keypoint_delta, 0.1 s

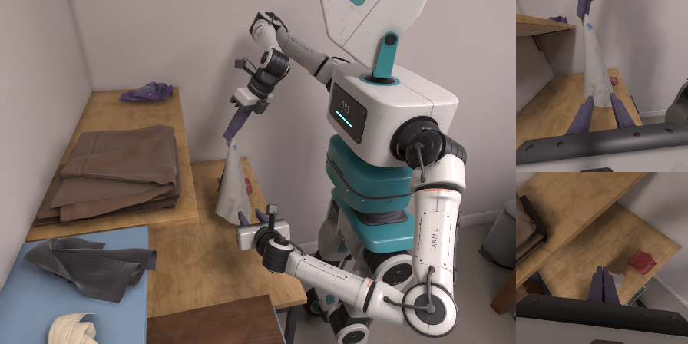R -74 463 898, -49 87 10, 57 22 79, 2. L -7 642 740, -26 34 90, 96 0 27, 40. Base. Camera 1575, 1 55 83, 100 -3 0

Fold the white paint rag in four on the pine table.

R501500506498499481498501492 L502502500496498501496498499 B500500500
